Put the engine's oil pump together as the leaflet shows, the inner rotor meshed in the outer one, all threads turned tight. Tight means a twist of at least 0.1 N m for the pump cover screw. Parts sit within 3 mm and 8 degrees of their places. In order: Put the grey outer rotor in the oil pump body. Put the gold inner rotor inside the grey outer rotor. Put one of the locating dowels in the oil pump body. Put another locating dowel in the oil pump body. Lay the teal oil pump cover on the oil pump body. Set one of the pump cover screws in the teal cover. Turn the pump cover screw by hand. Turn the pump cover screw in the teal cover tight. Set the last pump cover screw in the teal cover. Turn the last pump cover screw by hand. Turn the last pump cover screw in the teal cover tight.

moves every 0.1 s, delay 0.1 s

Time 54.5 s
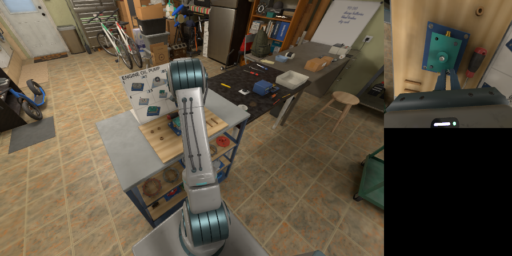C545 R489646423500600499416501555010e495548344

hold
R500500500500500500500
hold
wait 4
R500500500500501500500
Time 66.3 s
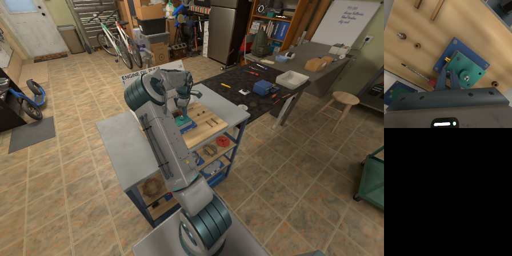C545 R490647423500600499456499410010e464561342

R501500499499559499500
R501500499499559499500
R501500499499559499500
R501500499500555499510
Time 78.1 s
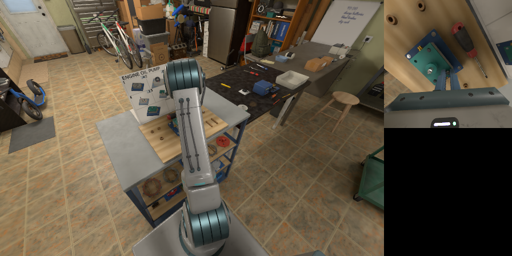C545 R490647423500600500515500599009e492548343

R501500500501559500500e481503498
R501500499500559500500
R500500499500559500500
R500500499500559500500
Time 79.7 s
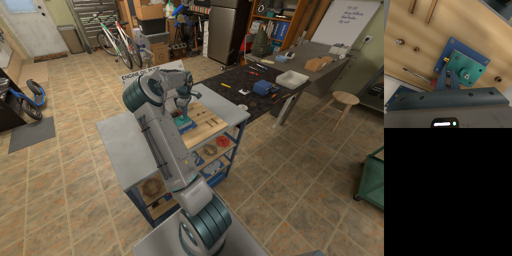C545 R490647423500600499447499415009e463562342

R500500499500559500500
R500500499500559499500e485515501
R500500499499559499500
R500500499499546499510
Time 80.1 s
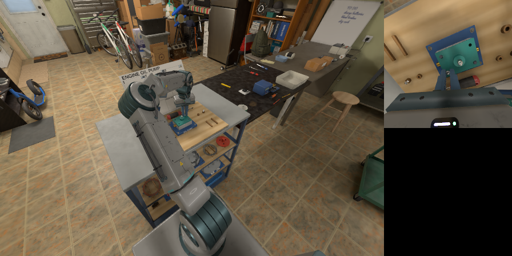C545 R490646423500600499401500488009e457568343

R500500499500523500500
hold
hold
R500500500500486500500
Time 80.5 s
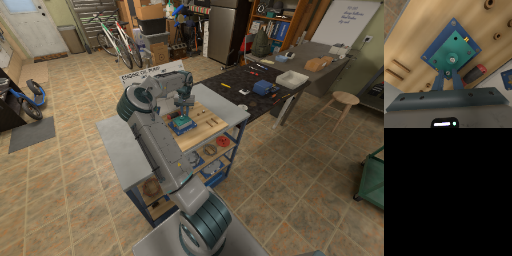C545 R490647423500600500400500508019e456569343

R500500500500463500500
R501500500500447500500e509490500
R501500500500442500500
R500500500500442500500
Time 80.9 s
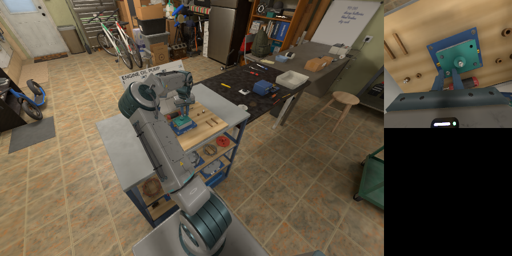C545 R490647423500600499418499443019e460565343

R500500500500442500500
R500499500500441501500
R500499500500441501500e513489499
R501499500501442500500
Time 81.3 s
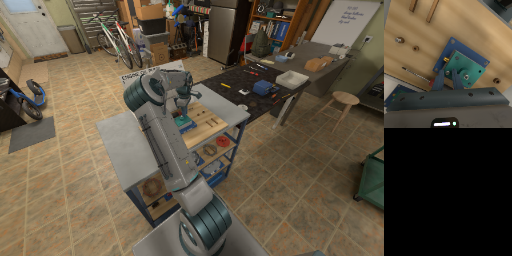C545 R490647423501600499491499400019e466559343

R500500500500442500500
R500500500500441500500
R501500500500441500500
R500499500500442500500
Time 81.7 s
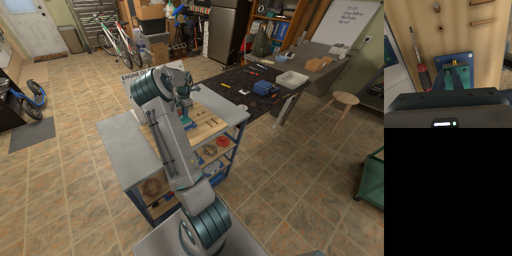C545 R490647423501600499571498430019e473555342

R500500500500442500500
R500500500500442500500e514493500
R500500500500442500500
R500499500499441500500
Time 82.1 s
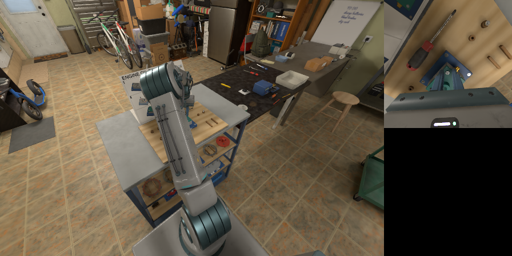C545 R490647423501600500600499509019e480551342

R500500500499441500500
R500500501500442500500
R500500500500442500500
R500499500500442500500
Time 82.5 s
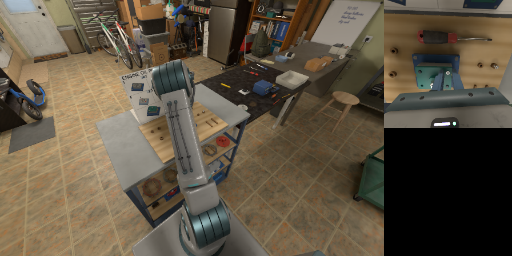C545 R490647423501600500556500583019e488549343

R500499500500441500500
R500500500500441500500
R500500500500442500500e513499502
R500500500499442500500
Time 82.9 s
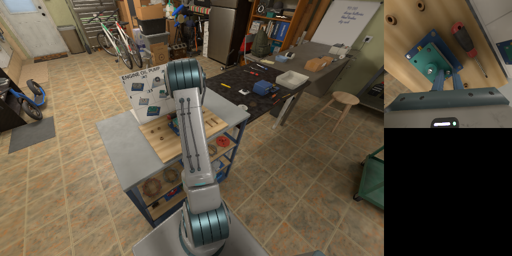C545 R490647423500600500472500596019e495548343

R500500500499442500500
R501500500500453500500
R501500500500472500500
R499500499500488500500
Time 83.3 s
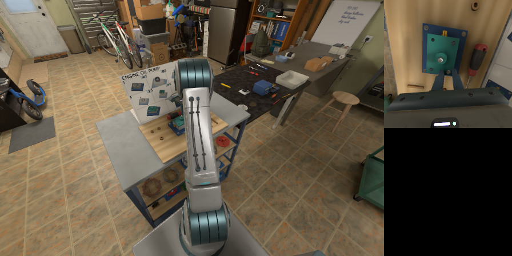C545 R490647423500600499418500558019e500548344

hold
hold
R500500500500500500500
hold
hold
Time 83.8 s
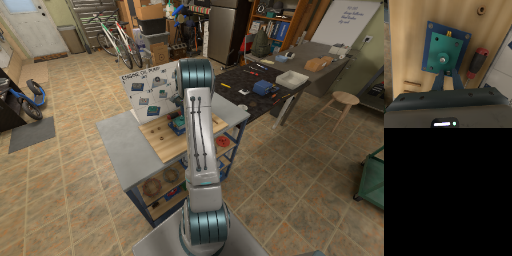C545 R490647423500600499416500555019e500548344

R500500500500500500481
hold
hold
hold
R500500500500514500500
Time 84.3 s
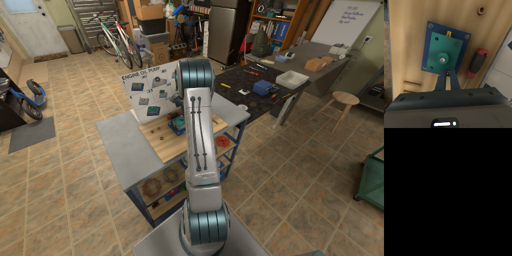C545 R490647423500600500416500555009e500548344

R500500500500537500500
R500500500501553500500
R500500500501558500500
R500500500500559500500
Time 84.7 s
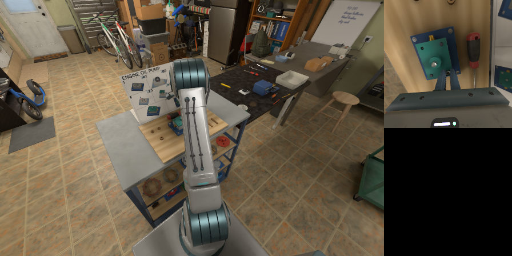C545 R490647423500600500471500596009e495548344

R500500500500559500500e481502498
R500500500500559500500
R500499500500559500500
R500499500500560500500
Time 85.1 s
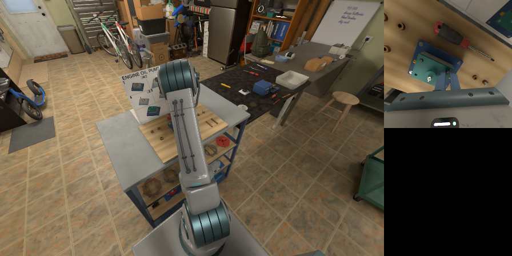C545 R490647423501600500556500583009e488549343

R500499500500560500500
R500500500500559500500e481506498
R500500499500559500500
R500500499500559500500
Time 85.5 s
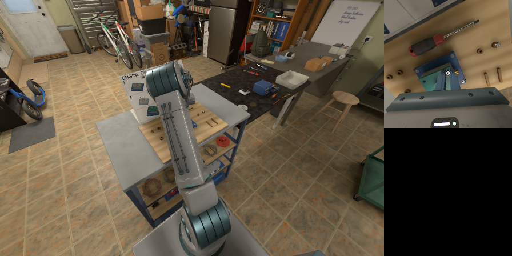C545 R490647423501600499600499509009e480552342

R500500499500559499500
R500500500500559499500
R501500500500559500500e482510500
R501500500500551500500
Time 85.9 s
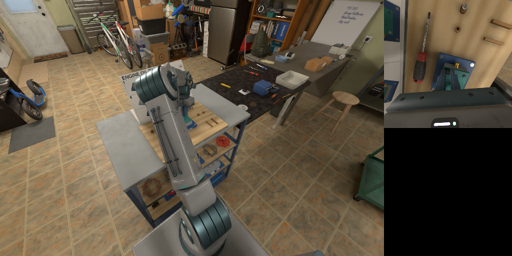C545 R490647423501600499570499429010e473555342

R500500500500487500500
hold
R500500500500486500500
hold
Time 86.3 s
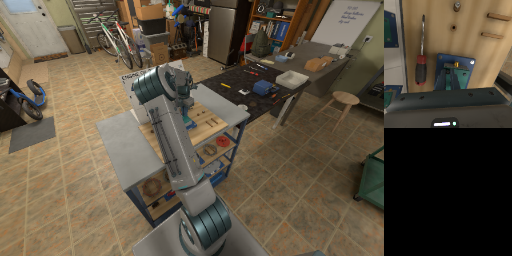C545 R490647423501600499577499437009e473554342

hold
R500500500500523500500
R500500500500546501500
R500500500500555500500
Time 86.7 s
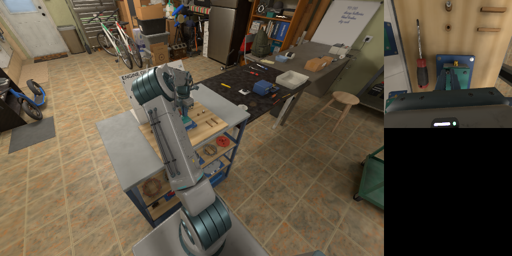C545 R490647423501600499552499415010e471556342

R500500500500555500500
R500500500500555500500
R500500500500555500500
R500500499500555499500e483513500
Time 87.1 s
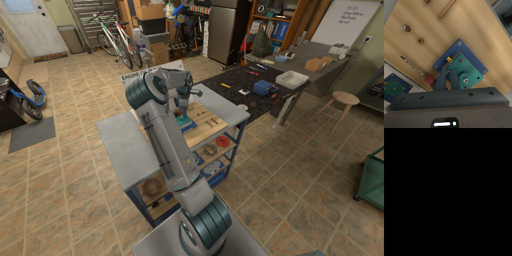C545 R490647423500600499473499404010e466560342

R500500499500552499500
R500500499500533500500
hold
hold
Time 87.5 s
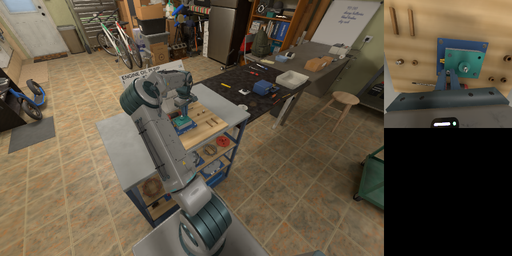C545 R490647423500600500430500428009e461563342

hold
R500500499499500500510
hold
hold
hold
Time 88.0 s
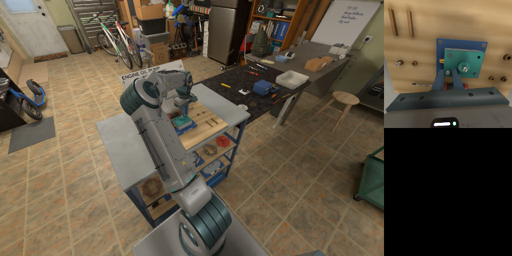C545 R490647423500600499430500428019e462563342

R500498500
R500492500
R504490502500493500500
R509493506500480500500
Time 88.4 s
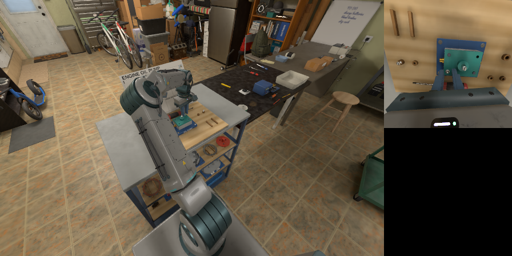C545 R491644423501600499433500426019e463562342

R515497511500466500500
R520498516500454500500
R523499518500448501500e526501516
R524501518500447501500
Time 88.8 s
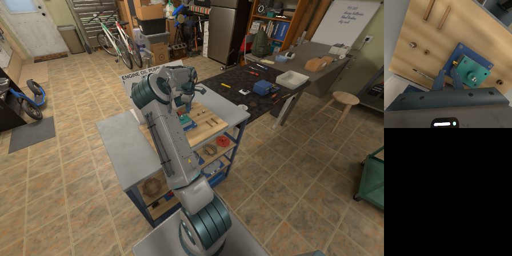C545 R499643429501600499490499401019e472562348

R524502518501446500500
R524502518501446500500
R524503518500446500503
R524504519500446500500
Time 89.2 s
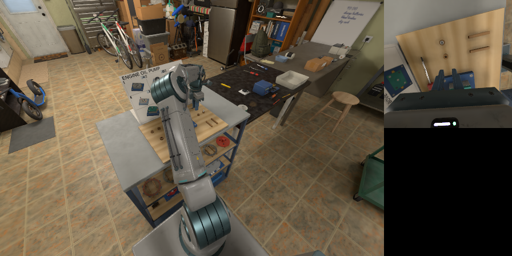C545 R509645437501600499565499424022e485564355

R524505518500446500500
R523506517500446500500
R520509515500451500500e521516513
R514510512500460500500
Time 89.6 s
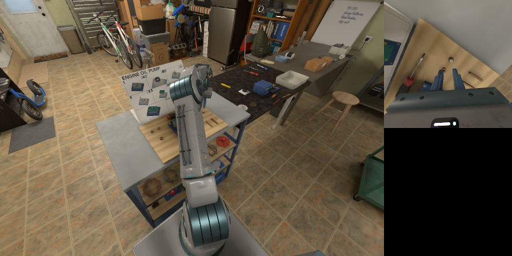C545 R519648444501600499600499492022e496570361

R507511506500473500500
R503509502501488500500
R501508500
R500505500500500500500
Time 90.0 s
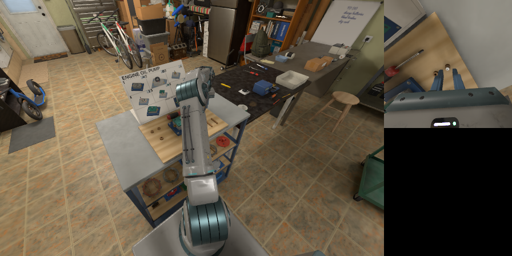C545 R521652446501600500599499517022e499572362

R500503500
R500501500
hold
hold
hold
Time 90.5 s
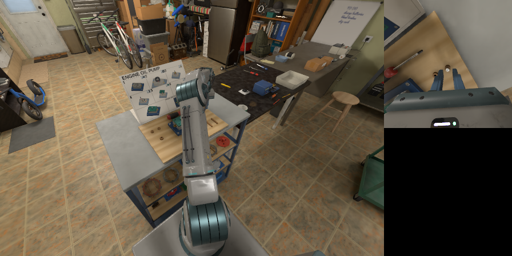C545 R521653446501600499599499517022e499572363

R500503500
R499506499
R499509499
R500508500
R500506500
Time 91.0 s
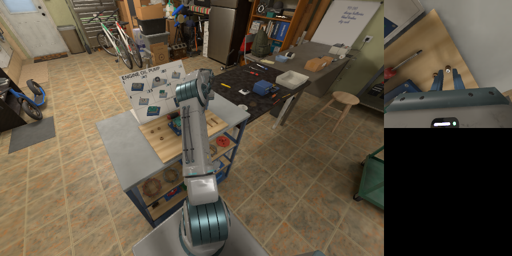C545 R520656446501600499599499517022e498573363

R500504500
R500503500
hold
hold
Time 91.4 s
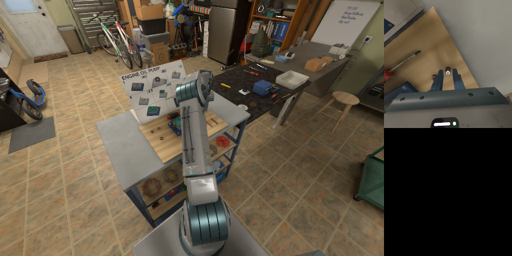C545 R521657446501600499599499517022e499574363

R499500500500500500478
hold
R500500500
hold
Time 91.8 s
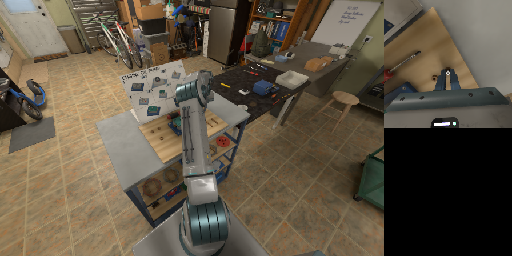C545 R520657446501600499599499517010e498574363

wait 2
R500492500
R499484499500498500500
R496480494500486500500
R491480489500473500500
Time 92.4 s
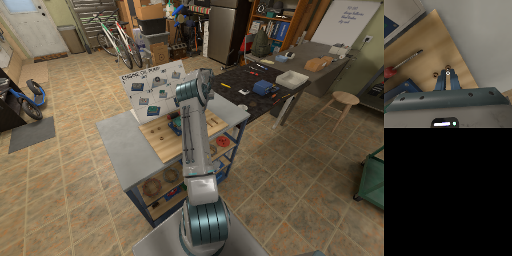C545 R520652445501600499597500525010e498571361

R483480480500460500500
R475480472500451500500
R471482467499447499500
R471485467499446499500
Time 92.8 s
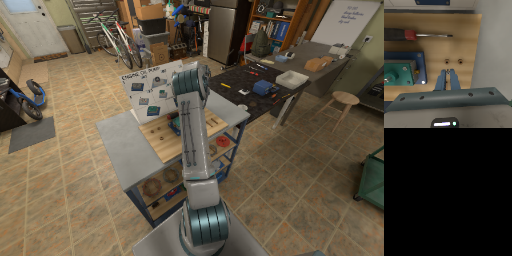C545 R510644434501600500559500581010e496556351

R471488467499446500500
R470489466499446500500e498473471
R469491465499446500500e498475472
R469493466499446500500
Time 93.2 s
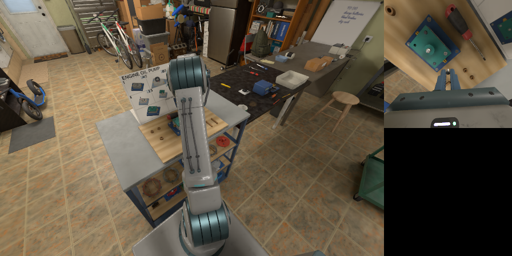C545 R497639420501600500482500598010e496543338

R470494466499447500500
R472497467499448500500
R476502473500455500500
R483506481499466500500
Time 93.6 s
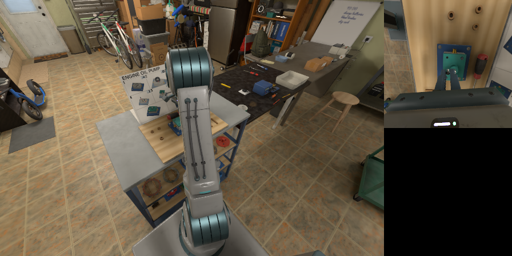C545 R485638406501600500420501559010e497536329

R491508490499481501500
R497508497
R500506500500499500500
R501504501
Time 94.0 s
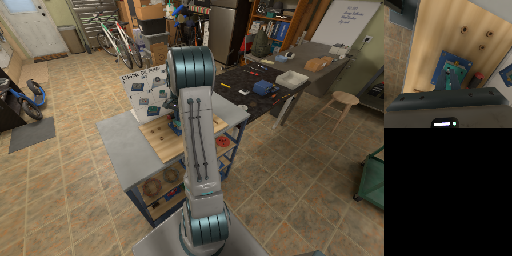C545 R482641403500600499410501544010e498536329

R500502500
R500501500
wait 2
R500501500
R499503501
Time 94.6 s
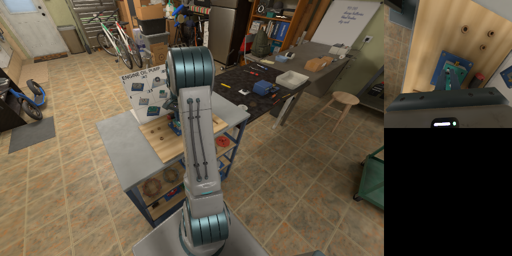C545 R482642404501600499410501544010e497537329

R499504501
R499505500
R500505500
R500505500
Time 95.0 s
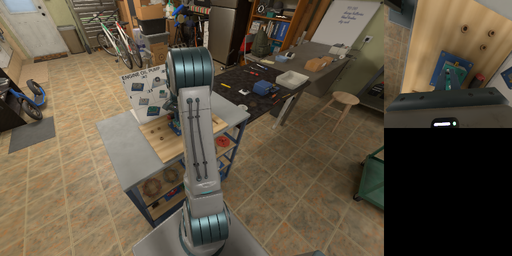C545 R482644404501600499410501544010e497537331

R500505500
R500506500
R500506500
R500505500
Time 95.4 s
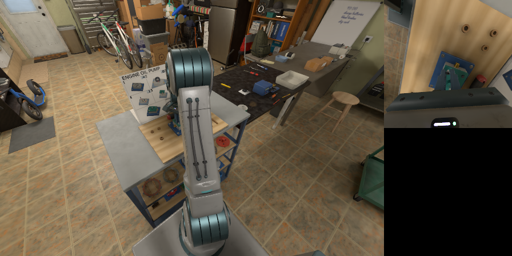C545 R482646404501600499410501545010e497538332

hold
hold
R499502500500505500500
R499502500500522501500
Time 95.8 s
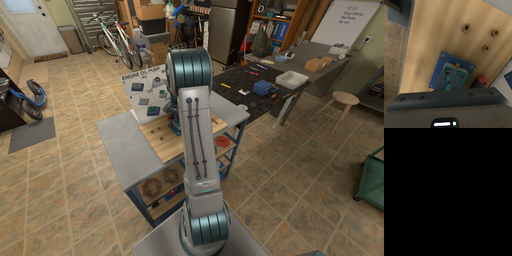C545 R482647404501600499411501545010e497538332

R499501500500539501500
R499500500500547500500
R499500500501548500500
R499500500501548500500
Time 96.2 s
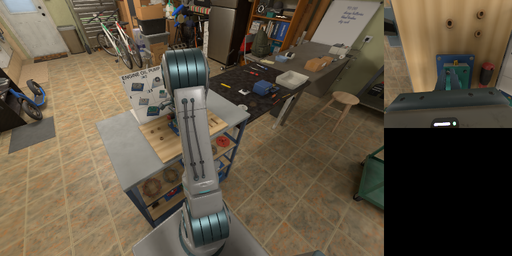C545 R482647404500600499449501586010e493538331

R500500500500548500500
R500500500500548500500
R500500500500547500500
R499500500500547500500
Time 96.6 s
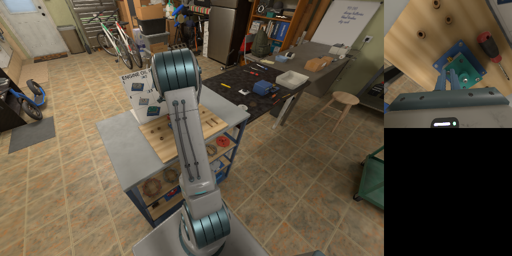C545 R482647404501600500519500598010e488539330

R499501500500548500500
R499501500500548501500
R500501500500548501500
R499501500500547500500
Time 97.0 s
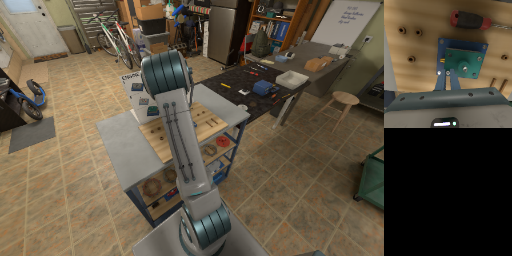C545 R482647404501600499579500562010e483540329

R499501499500547500500
R499500499500548500500
R499500499500548500500
R499500499500548500500
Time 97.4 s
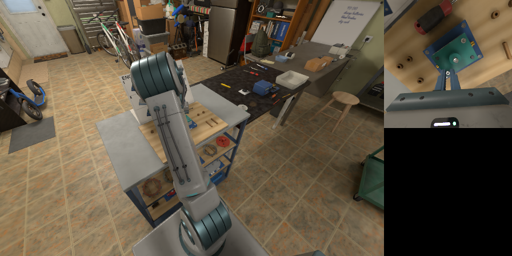C545 R482647404501600500600499495010e477541328

R499500499500547500500
R499501499499547500500
R499501499499548501500
R499501498500548500500
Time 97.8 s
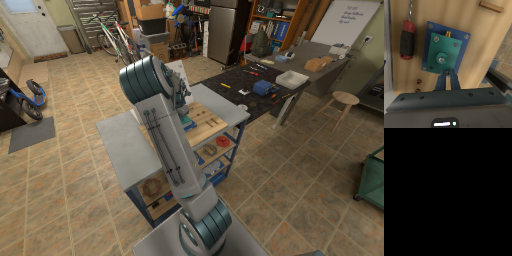C545 R482646404501600499572499431010e471543327

R499501498500547500500
R498501498499547500500
R498501498499548500500
R498500498499548500500
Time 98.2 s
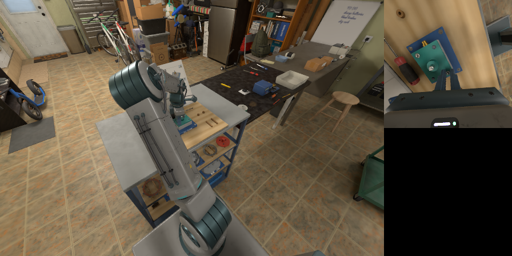C545 R482646404501600500509499400010e465546326

R498501498500548500500
R498501498500547500500
R498501498499547500500
R498501498499548501500
